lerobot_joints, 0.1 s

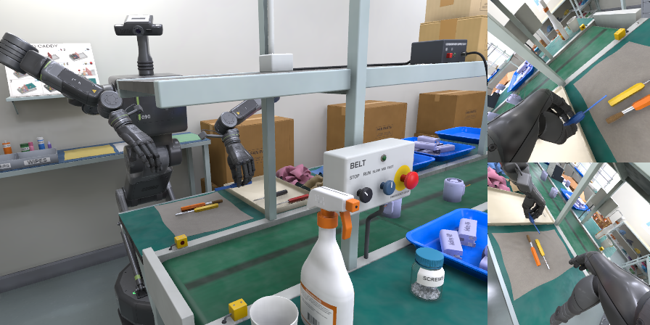R joints -40 137 35 130 61 -32 69, 420 -149 174, 0 0 -100, 86 50 0, 96, tips 15 -12 123, 21 106 124, 4 106 125, -13 107 122, -28 104 102. L joints 95 44 -111 115 42 -64 86, 492 151 72, 0 0 -100, -100 4 0, 11, tips 15 -35 124, 21 -61 126, 4 -61 125, -12 -58 121, -28 -58 110. Torso joints 246. Base. Camera 1483 -398 461, -83 48 -27, 51 86 -5
{"right_j1.pos": -40.0, "right_j2.pos": 136.9, "right_j3.pos": 34.9, "right_j4.pos": 130.3, "right_j5.pos": 61.0, "right_j6.pos": -32.1, "right_j7.pos": 69.3, "right_grip.pos": 100, "right_thumb_x.pos": 14.9, "right_thumb_y.pos": -12.0, "right_thumb_z.pos": 123.1, "right_index_x.pos": 21.1, "right_index_y.pos": 105.7, "right_index_z.pos": 124.2, "right_middle_x.pos": 3.9, "right_middle_y.pos": 106.3, "right_middle_z.pos": 125.3, "right_ring_x.pos": -12.5, "right_ring_y.pos": 106.7, "right_ring_z.pos": 121.6, "right_little_x.pos": -28.2, "right_little_y.pos": 104.4, "right_little_z.pos": 102.2, "left_j1.pos": 95.2, "left_j2.pos": 43.7, "left_j3.pos": -110.9, "left_j4.pos": 115.0, "left_j5.pos": 42.0, "left_j6.pos": -63.6, "left_j7.pos": 85.8, "left_grip.pos": 12, "left_thumb_x.pos": 15.4, "left_thumb_y.pos": -34.6, "left_thumb_z.pos": 124.4, "left_index_x.pos": 20.8, "left_index_y.pos": -60.9, "left_index_z.pos": 125.6, "left_middle_x.pos": 3.6, "left_middle_y.pos": -60.5, "left_middle_z.pos": 124.9, "left_ring_x.pos": -12.2, "left_ring_y.pos": -57.9, "left_ring_z.pos": 121.3, "left_little_x.pos": -27.9, "left_little_y.pos": -57.5, "left_little_z.pos": 109.7, "t1.pos": 246.1, "forward.pos": 0.0, "left.pos": 0.0, "turn_left.pos": 0.0}

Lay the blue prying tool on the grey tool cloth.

{"right_j1.pos": -40.1, "right_j2.pos": 136.8, "right_j3.pos": 34.9, "right_j4.pos": 130.3, "right_j5.pos": 60.9, "right_j6.pos": -32.1, "right_j7.pos": 69.3, "right_grip.pos": 100, "right_thumb_x.pos": 14.9, "right_thumb_y.pos": -12.0, "right_thumb_z.pos": 123.1, "right_index_x.pos": 21.1, "right_index_y.pos": 105.6, "right_index_z.pos": 124.3, "right_middle_x.pos": 3.9, "right_middle_y.pos": 106.3, "right_middle_z.pos": 125.3, "right_ring_x.pos": -12.6, "right_ring_y.pos": 106.7, "right_ring_z.pos": 121.6, "right_little_x.pos": -28.2, "right_little_y.pos": 104.3, "right_little_z.pos": 102.2, "left_j1.pos": 94.2, "left_j2.pos": 36.4, "left_j3.pos": -109.5, "left_j4.pos": 113.9, "left_j5.pos": 42.1, "left_j6.pos": -67.1, "left_j7.pos": 89.1, "left_grip.pos": 0, "left_thumb_x.pos": 17.0, "left_thumb_y.pos": -52.6, "left_thumb_z.pos": 117.9, "left_index_x.pos": 20.3, "left_index_y.pos": -50.5, "left_index_z.pos": 122.0, "left_middle_x.pos": 3.8, "left_middle_y.pos": -56.9, "left_middle_z.pos": 123.6, "left_ring_x.pos": -12.4, "left_ring_y.pos": -57.0, "left_ring_z.pos": 121.3, "left_little_x.pos": -27.8, "left_little_y.pos": -57.5, "left_little_z.pos": 109.7, "t1.pos": 246.5, "forward.pos": 0.0, "left.pos": -0.1, "turn_left.pos": 0.0}
